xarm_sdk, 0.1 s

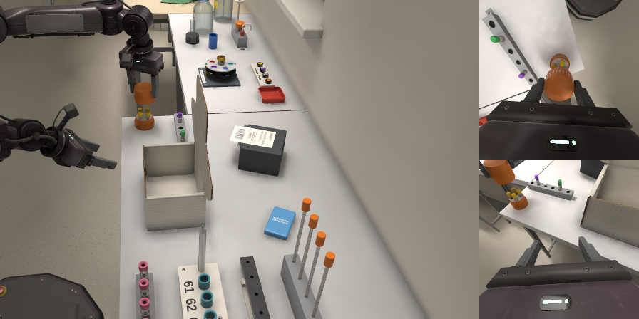R 314 94 62, 68 40 -62, 50 -86 0, 78. L 426 324 115, 3 6 -100, -88 47 1, 58. Base. Camera 427 -865 776, 19 77 -60, 98 -19 7
right.set_servo_cartesian([314.3, 93.8, 62.3, -179.6, -51.9, 29.9])
right.set_gripper_position(602)
left.set_servo_cartesian([425.7, 324.4, 114.6, 179.7, 3.9, -118.0])
left.set_gripper_position(447)
base.move(0.0, 0.0, 0.0)

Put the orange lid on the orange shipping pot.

right.set_servo_cartesian([313.7, 93.7, 62.4, -179.7, -52.0, 29.9])
left.set_servo_cartesian([419.0, 312.3, 86.2, 179.9, 6.0, -118.2])
left.set_gripper_position(370)
base.move(-0.1, 0.0, 0.0)
